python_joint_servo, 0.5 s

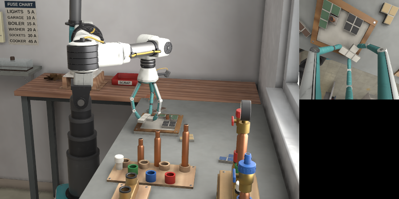R joints 70 100 -66 138 -87 87 -26, 265 -343 64, 0 0 -100, -43 -90 0, 60, tips 0 -35 200, 32 20 200, -32 18 200. Torso joints 316. Base. Camera -22 -1926 645, 17 94 -30, 98 -18 0
arm.servo_j([1.216, 1.750, -1.149, 2.413, -1.523, 1.525, -0.447])
arm.gripper.move(0.060)
arm.move_thumb(0.000, -0.035, 0.200)
arm.move_index(0.032, 0.020, 0.200)
arm.move_middle(-0.032, 0.018, 0.200)
torso.move(0.316)
base.move(0.000, 0.000, 0.000)

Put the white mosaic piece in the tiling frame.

arm.servo_j([1.182, 1.673, -1.163, 2.421, -1.577, 1.511, -0.551])
arm.gripper.move(0.046)
arm.move_thumb(0.000, -0.030, 0.199)
arm.move_index(0.026, 0.016, 0.199)
arm.move_middle(-0.024, 0.014, 0.199)
